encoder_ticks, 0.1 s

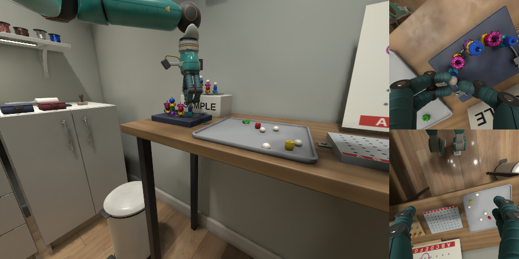R joints 145 40 -69 99 121 -99 6, 370 42 1045, 0 0 -100, 0 100 0, 126, tips 0 -75 146, 12 74 147, -12 74 147. L joints 87 100 -53 105 -80 88 93, 479 414 866, 2 0 -100, 45 89 1, 8, tips 0 14 129, 12 -12 132, -12 -10 131. Torso joints 350. Base. Camera 157 67 918, 67 68 -28, 71 -70 0
3700,2505,1258,3178,3420,923,2116,126,0,-75,146,12,74,147,-12,74,147,3037,3185,1439,3239,1142,3045,3102,8,0,14,129,12,-12,132,-12,-10,131,350,0,0,2048

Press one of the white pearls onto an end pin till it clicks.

3700,2505,1258,3178,3419,923,2115,126,0,-75,146,12,74,147,-12,74,147,3037,3185,1439,3239,1142,3045,3101,16,0,16,129,12,-16,132,-12,-16,131,350,0,0,2048
